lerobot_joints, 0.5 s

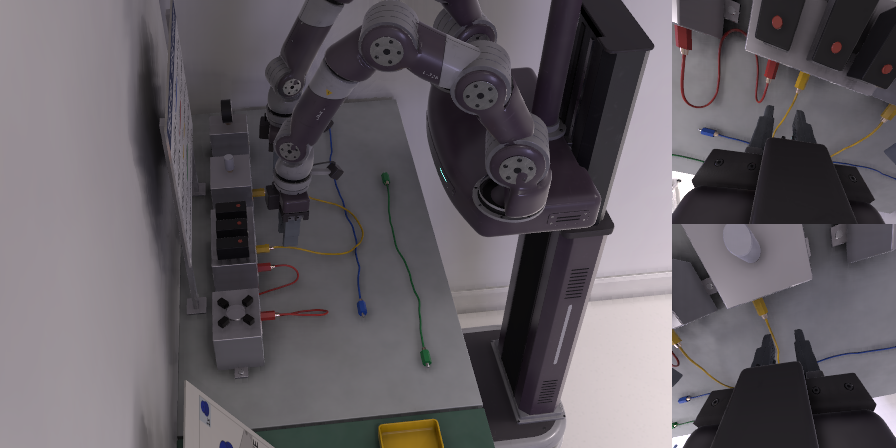R joints -12 22 36 92 -6 25 26, 452 -116 91, 9 -2 -100, -15 -99 1, 30. L joints -15 28 26 97 -6 23 28, 455 92 91, 10 2 -99, 13 -99 0, 29. Torso joints 767. Base. Camera 508 1293 1254, -9 -72 -69, -99 13 -1
{"right_j1.pos": -12.0, "right_j2.pos": 22.3, "right_j3.pos": 35.9, "right_j4.pos": 91.9, "right_j5.pos": -5.9, "right_j6.pos": 25.0, "right_j7.pos": 25.7, "right_grip.pos": 32, "left_j1.pos": -15.2, "left_j2.pos": 28.4, "left_j3.pos": 25.6, "left_j4.pos": 97.5, "left_j5.pos": -6.3, "left_j6.pos": 23.0, "left_j7.pos": 28.4, "left_grip.pos": 31, "t1.pos": 766.8, "forward.pos": 0.0, "left.pos": 0.0, "turn_left.pos": 0.0}

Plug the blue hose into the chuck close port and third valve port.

{"right_j1.pos": 0.0, "right_j2.pos": 12.9, "right_j3.pos": 40.9, "right_j4.pos": 100.9, "right_j5.pos": -13.9, "right_j6.pos": 23.8, "right_j7.pos": 53.4, "right_grip.pos": 32, "left_j1.pos": -11.0, "left_j2.pos": 19.4, "left_j3.pos": 31.2, "left_j4.pos": 106.0, "left_j5.pos": -14.3, "left_j6.pos": 21.4, "left_j7.pos": 64.3, "left_grip.pos": 31, "t1.pos": 766.7, "forward.pos": -0.1, "left.pos": 0.0, "turn_left.pos": 0.0}
